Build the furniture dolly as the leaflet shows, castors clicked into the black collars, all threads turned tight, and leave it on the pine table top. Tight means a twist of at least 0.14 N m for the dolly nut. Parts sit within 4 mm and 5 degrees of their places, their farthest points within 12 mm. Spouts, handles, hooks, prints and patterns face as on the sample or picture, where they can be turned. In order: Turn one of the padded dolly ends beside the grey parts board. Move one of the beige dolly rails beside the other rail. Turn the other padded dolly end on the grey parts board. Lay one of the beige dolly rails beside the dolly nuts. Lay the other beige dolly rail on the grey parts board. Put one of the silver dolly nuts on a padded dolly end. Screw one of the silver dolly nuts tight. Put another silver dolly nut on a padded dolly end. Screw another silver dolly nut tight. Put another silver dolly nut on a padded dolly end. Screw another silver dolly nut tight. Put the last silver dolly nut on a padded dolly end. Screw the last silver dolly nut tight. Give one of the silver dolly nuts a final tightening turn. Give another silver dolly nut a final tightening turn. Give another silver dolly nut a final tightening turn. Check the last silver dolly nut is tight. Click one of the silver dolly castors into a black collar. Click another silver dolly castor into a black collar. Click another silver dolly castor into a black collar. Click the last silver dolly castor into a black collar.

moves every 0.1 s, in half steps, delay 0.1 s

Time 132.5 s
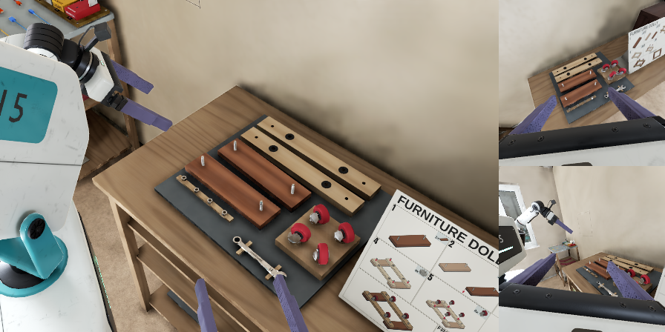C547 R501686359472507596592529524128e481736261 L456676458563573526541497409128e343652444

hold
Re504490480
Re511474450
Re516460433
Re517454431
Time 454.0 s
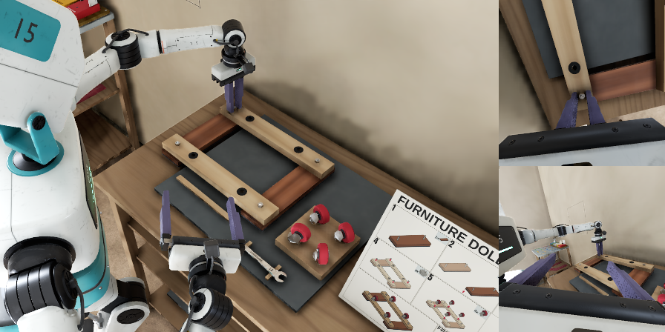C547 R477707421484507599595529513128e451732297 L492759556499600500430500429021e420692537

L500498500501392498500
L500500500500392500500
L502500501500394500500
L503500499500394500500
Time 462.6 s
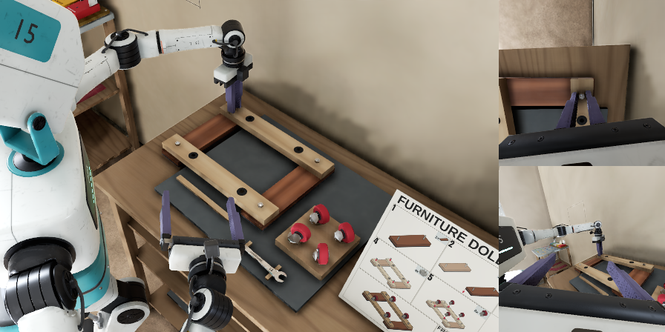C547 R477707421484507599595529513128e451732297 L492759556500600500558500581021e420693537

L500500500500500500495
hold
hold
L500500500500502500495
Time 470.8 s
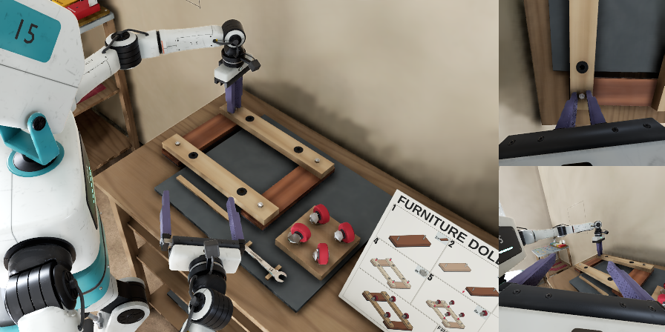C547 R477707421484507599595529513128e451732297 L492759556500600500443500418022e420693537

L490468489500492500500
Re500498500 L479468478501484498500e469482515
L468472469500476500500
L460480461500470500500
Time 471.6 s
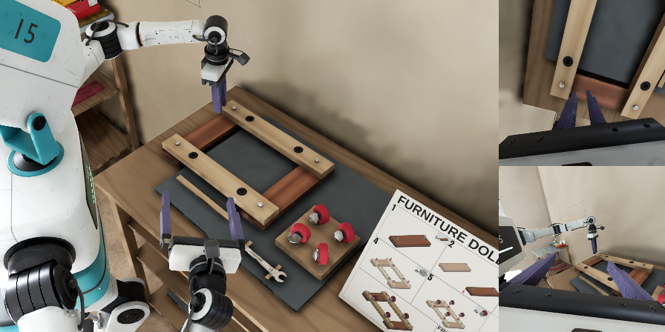C547 R477707421484507599595530513128e451732297 L481749544500600500470500404022e405689543

L452496451499462502500
L454496451497462501500
L454498451498464499500
L452498451500464500500
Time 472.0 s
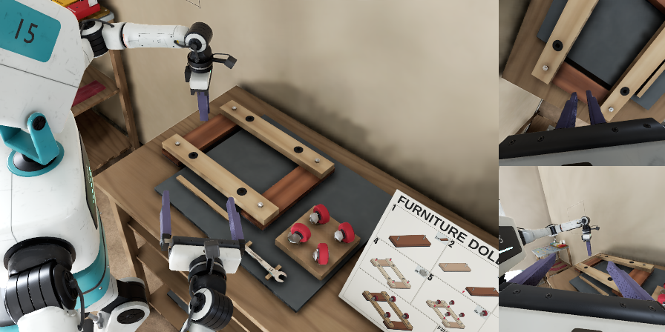C547 R477707421484507599595530513128e451732297 L470748533500600500498500400022e396689545

L451498452499462502500
L453500453497462501500
L455502454497464501500
L458502456499468502500
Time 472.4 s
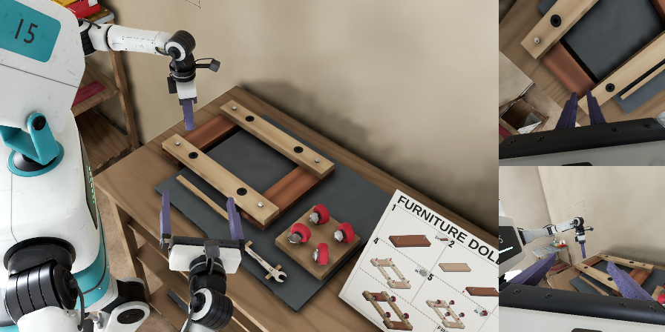C547 R477707421484507599595530513128e451732297 L459748523501600500526500403022e388690546

L466504463499474502500
L476504474499480502500
L483502484500488500500
L492502492500494500500
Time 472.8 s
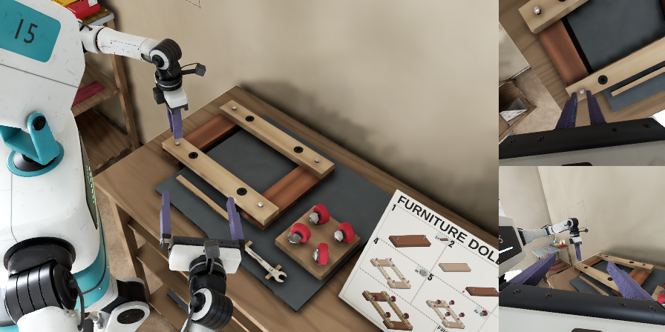C547 R477707421484507599595529513128e451732297 L452748515500600500545500411022e384690546

hold
L500500500
hold
hold
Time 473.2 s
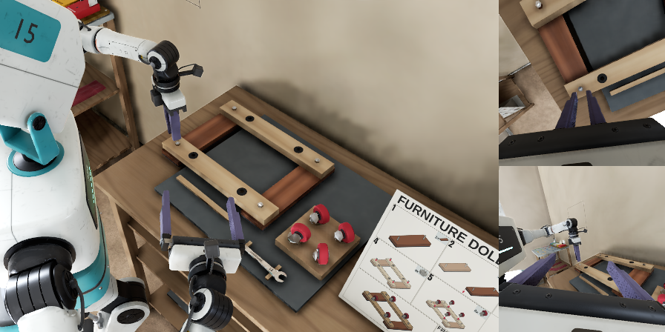C547 R477707421484507599595529513128e451732297 L451749514500600500547500412022e384690546

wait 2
L502504501500506500500
L502506501500512500500
L501510503500520500500
L503514503500526500500
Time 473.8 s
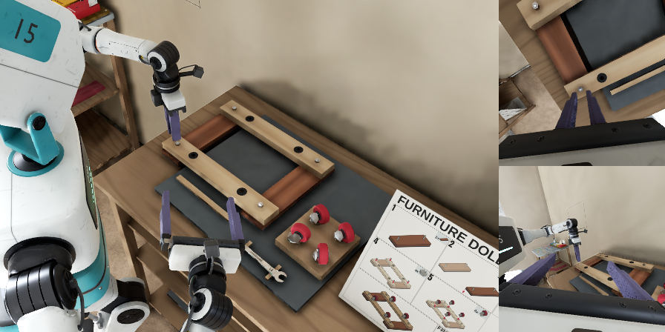C547 R477707421484507599595530513128e451732297 L451749514500600500543500410022e384690547

L504518506500530500500
L504520506500534500500
L502520505500532500500e497498501
L503520503500526500500
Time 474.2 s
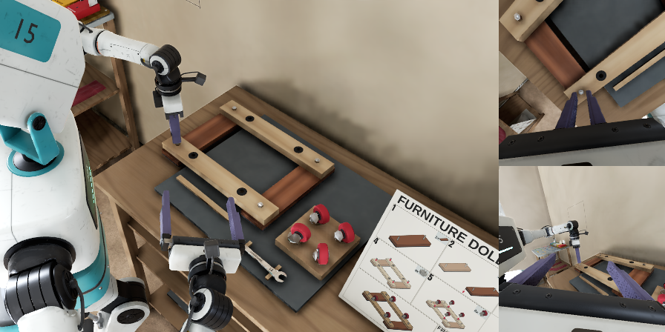C547 R477707421484507599595530513128e451732297 L452753515500600500522500402022e384691546

L501520503500518500500
L500520500498510499500
L500514500
L500510500
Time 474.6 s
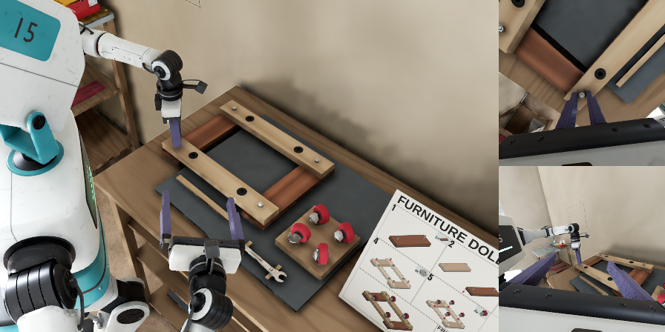C547 R477707421484507599595530513128e450731297 L452757515500600500507500400022e383691546

hold
hold
L500500500500500500494
hold
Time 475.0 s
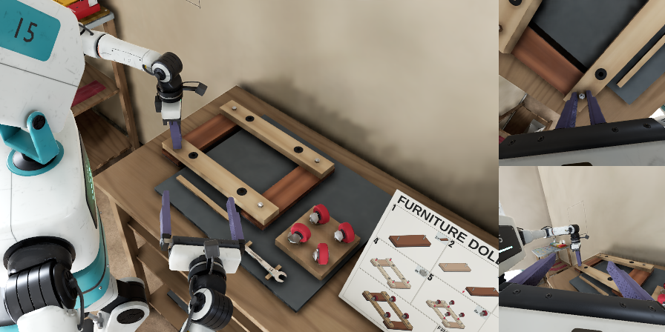C547 R477707421484507599595530513128e450731297 L452759515500600500507500400022e383692546

L500500500500500500494
L500500500500500500494
L500500500500500500494
hold
L500500500500500500494
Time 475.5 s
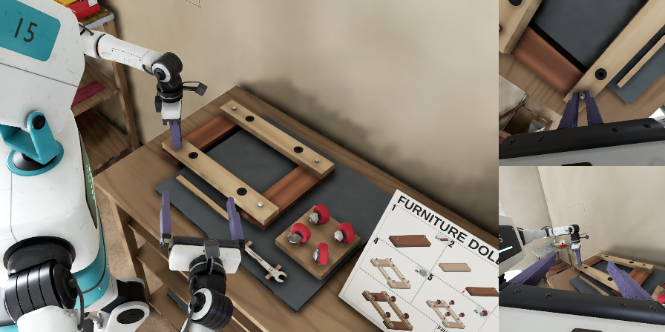C547 R477707421484507599595529513128e450731297 L452759515500600500507500400016e383692546

L500500500502500501496
hold
L500500500500500500496
hold
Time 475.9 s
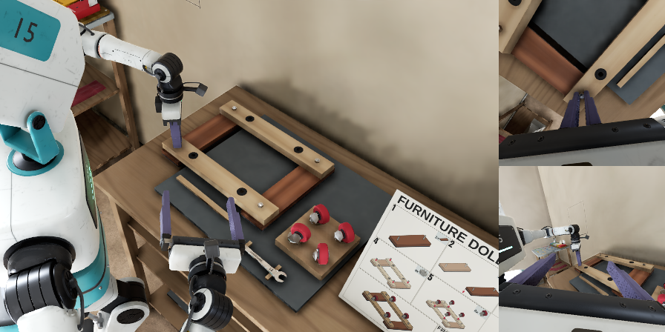C547 R477707421484507599595530513128e450731297 L452759515500600500507500400012e384692546

hold
L500500500500534500500
L500498500500570500500
L500498500500582500500
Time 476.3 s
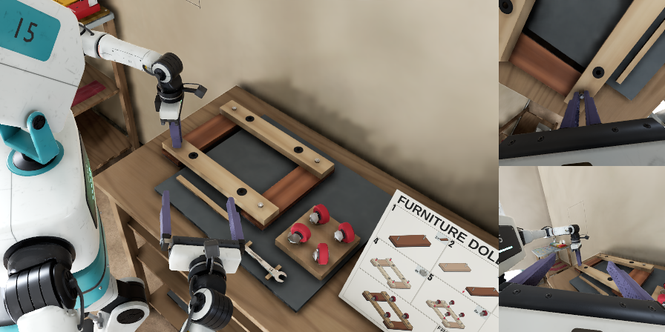C547 R477707421484507599595530513128e450731297 L452759515500600500490500401012e384692546

L500498500500578500500
L500498500500548500500
L500498500500516500500
hold
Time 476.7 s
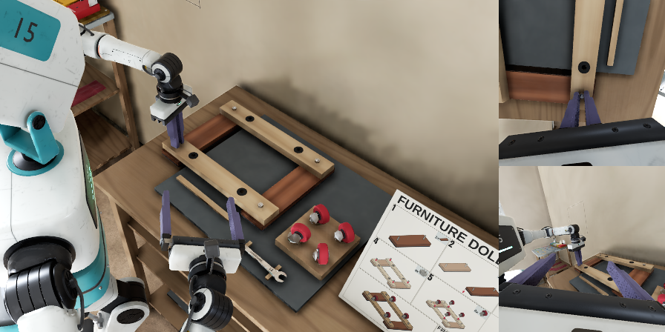C547 R477707421484507599595530513128e450731297 L452759515500600500448500415012e384692546

hold
hold
hold
L499498502
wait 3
L500498500500536500500
L500498500500570500500
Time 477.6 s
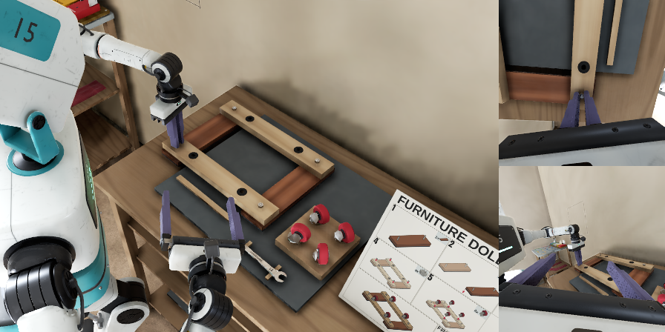C547 R477707421484507599595529513128e450731297 L452759515500600500447500415012e383692546

L500498500500582500500
L500498500500578500500e502494501
L500498500500548500500
L500498500500516500500
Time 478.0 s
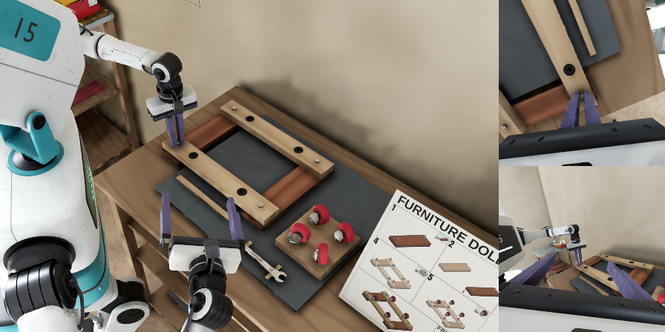C547 R477707421484507599595530513128e450731297 L452759515501600500410500456012e383692546

hold
hold
L500498500501536503500
L500498500501570503500
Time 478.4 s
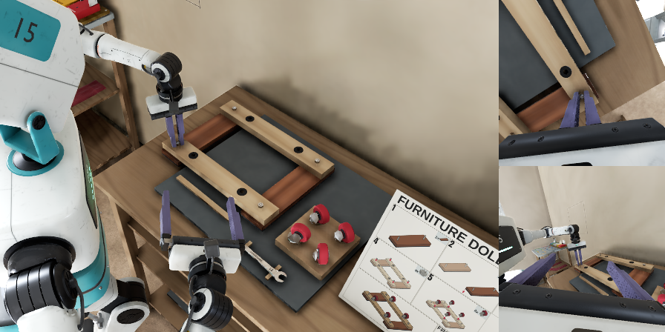C547 R477707421484507599595529513128e450731297 L452759515501600500407501462012e383691547

L500498500500582500500
L500498500500576500500
L500498500500548500500
hold
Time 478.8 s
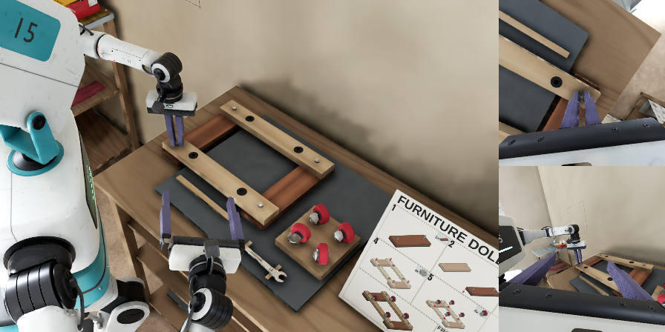C547 R477707421484507599595529513128e450731297 L452759515500600500401500516012e383692546

L500498500500506500500
hold
hold
L500498500500536500500
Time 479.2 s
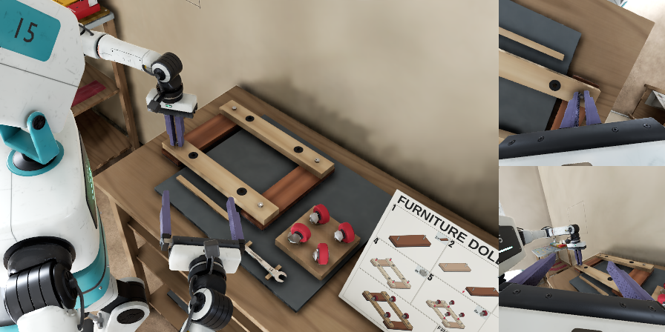C547 R477707421484507599595529513128e450731297 L452759515500600500403500523012e383692546

L500498500500572500500
L500498500500586500500
L500498500500580500504e504492502
L500498500501550503500
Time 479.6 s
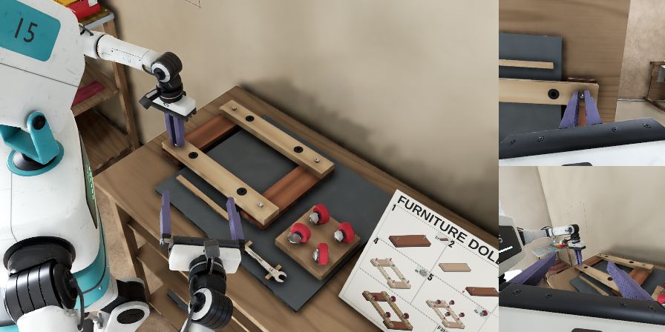C547 R477707421484507599595530513128e450731297 L452759516501600500420501560014e383692546

hold
L500500500500504500500
hold
hold
